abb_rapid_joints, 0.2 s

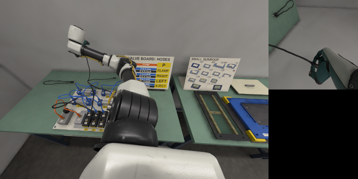R joints 20 70 84 16 -67 -10, 422 -763 385, -15 -81 -56, 98 -21 4, 1, tips 18 36 105, 19 57 107, 7 45 63, -10 43 55, -22 42 50. Torso joints 440. Base. Head -85 49. Camera -1 -85 679, 6 -65 -76, -100 -9 0
MoveAbsJ [20.3,69.9,84.3,15.8,-67.3,-10.1], vmax, fine, tool0;
g_MoveTo 0.6;
Set_thumb [17.8,35.7,105.4];
Set_index [18.7,57.5,106.8];
Set_middle [6.8,45.2,62.9];
Set_ring [-10.1,43.3,55.4];
Set_little [-21.9,41.9,50.5];
Set_torso [439.7];
Set_base [0.0,0.0,0.0];
Set_head [-84.9,48.9];

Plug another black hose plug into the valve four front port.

MoveAbsJ [24.9,71.4,85.9,15.3,-67.5,-18.9], vmax, fine, tool0;
g_MoveTo 0.0;
Set_thumb [20.6,55.0,93.1];
Set_index [22.6,38.6,95.0];
Set_middle [6.8,44.5,62.5];
Set_ring [-10.3,43.6,55.2];
Set_little [-21.5,41.9,50.4];
Set_base [0.0,0.2,0.0];
